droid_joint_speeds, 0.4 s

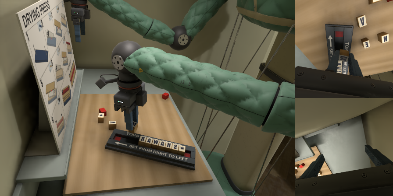R joints 31 -10 -1 85 -9 -116 2, 852 -122 215, 0 0 -100, 0 -100 0, 110. L joints 21 48 -41 106 51 -96 11, 620 349 89, -12 4 -99, -46 -89 2, 25. Torso joints 946. Camera 663 857 487, -13 -85 -51, -99 9 11

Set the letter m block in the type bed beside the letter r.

[0.00, 0.00, 0.00, 0.00, 0.00, 0.00, 0.00, 0.00, -0.08, 0.03, 0.08, -0.01, 0.01, -0.02, 0.32, 0.99, 0.000]
